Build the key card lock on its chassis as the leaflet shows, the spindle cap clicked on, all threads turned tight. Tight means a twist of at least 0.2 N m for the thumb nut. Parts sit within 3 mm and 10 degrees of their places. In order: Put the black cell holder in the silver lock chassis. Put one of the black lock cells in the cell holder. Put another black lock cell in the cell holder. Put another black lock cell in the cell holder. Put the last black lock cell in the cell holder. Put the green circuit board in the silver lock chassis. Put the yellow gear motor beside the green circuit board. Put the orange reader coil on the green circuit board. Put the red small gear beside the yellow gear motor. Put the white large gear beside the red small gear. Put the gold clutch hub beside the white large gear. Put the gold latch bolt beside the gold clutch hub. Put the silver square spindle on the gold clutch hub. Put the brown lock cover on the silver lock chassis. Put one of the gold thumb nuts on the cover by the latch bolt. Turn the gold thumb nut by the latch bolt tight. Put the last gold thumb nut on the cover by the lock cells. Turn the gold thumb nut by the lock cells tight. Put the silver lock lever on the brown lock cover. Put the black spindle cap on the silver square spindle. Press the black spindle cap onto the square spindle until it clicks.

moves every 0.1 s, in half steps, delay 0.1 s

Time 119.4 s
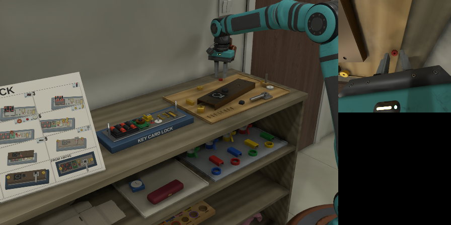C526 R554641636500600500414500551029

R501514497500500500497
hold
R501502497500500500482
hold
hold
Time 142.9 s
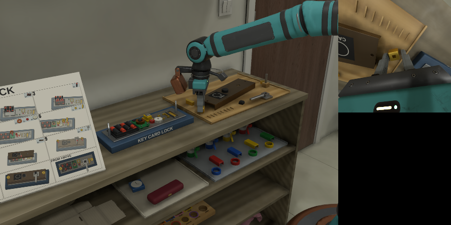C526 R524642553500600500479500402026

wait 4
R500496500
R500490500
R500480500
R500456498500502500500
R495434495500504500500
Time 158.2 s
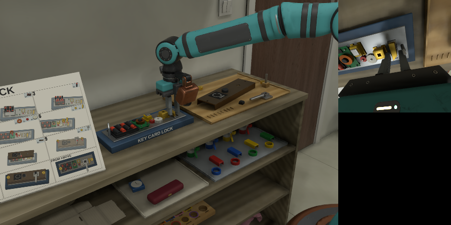C526 R498637536501600500581500559021

R503496500
R503490500
R503476500
R501450498
R501426498
R503418500
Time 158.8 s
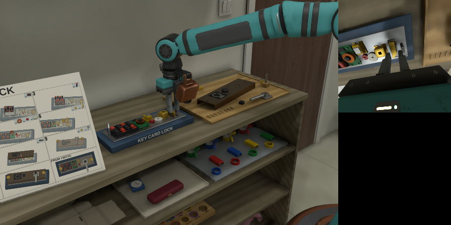C526 R498633536500600500581500559021

R506422502
R513444509500508500500
R524466518500520500500
R547484533500540500500
R568492549502558501500
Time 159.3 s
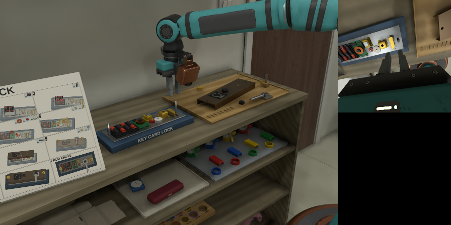C526 R500618537500600500584500555021

R588496563502574501500
R598498570500584500500
R604498574500590500500
R606498576500592500500
R606498575502592500500
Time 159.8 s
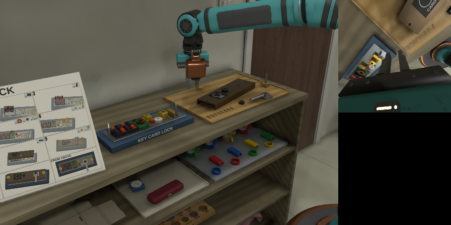C526 R519618551500600500600500499021

R607498576500590500500
R606498576500590500500
R605498576502590499500
R605498576502590499500
R604496575501590499500
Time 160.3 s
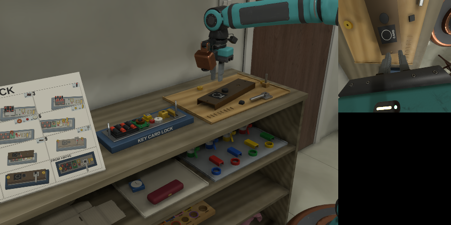C526 R543618569499600500574500432021

R604498574501592498500
R604498576501592498500
R606498575501590498500
R605498576500590498500
R606498576500590498500
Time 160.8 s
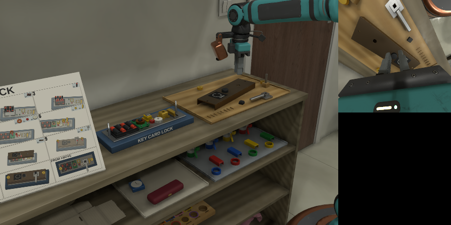C526 R567618587500600499509500400021

R604498574502590498500
R603500573502588498500
R598504570502586499500
R584512564502574499500
R570518551502560499500
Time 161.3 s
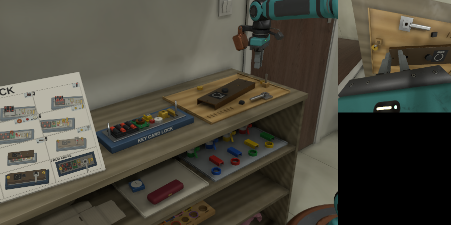C526 R591618604499600499441499419021

R546522531500540497500
R527524518501524499500
R511524509
R504520501
R501514498
